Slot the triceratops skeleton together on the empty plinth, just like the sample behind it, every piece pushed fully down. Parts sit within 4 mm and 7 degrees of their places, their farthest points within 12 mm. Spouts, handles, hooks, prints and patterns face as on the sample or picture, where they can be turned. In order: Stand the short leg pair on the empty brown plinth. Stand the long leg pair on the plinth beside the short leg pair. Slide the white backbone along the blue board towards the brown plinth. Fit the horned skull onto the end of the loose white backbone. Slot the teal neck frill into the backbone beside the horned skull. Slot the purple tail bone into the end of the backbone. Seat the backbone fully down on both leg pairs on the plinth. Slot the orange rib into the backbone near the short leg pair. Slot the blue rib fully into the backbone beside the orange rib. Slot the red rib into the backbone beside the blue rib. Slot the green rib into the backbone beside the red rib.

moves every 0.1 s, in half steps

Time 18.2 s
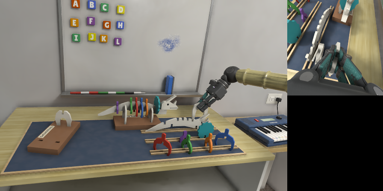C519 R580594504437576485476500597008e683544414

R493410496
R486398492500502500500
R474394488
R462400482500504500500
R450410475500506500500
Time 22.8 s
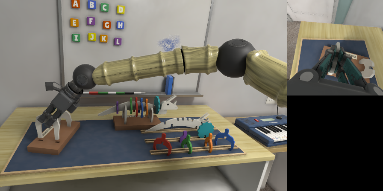C519 R415591425436577504507501600008e568520409

R500510500
R500512500
R500516500
R500518500
R500518500
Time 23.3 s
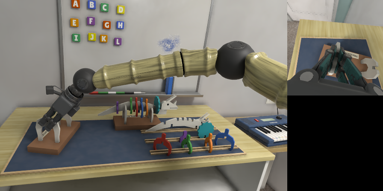C519 R415594425436577504507501600008e567522409

R500522500
R500530500
R500532500
R500530500
R498528499
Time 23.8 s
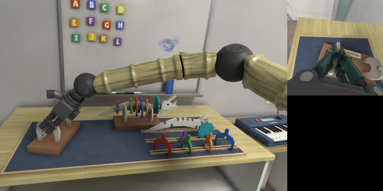C519 R415598425435576504507501600008e567524409

hold
R500526500
R500514500
R500500500
R500498500
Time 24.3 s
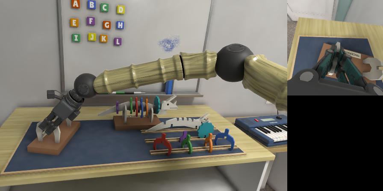C519 R415598425435576504507501600008e567524410

hold
R501498498
hold
R501498498501500498525
hold
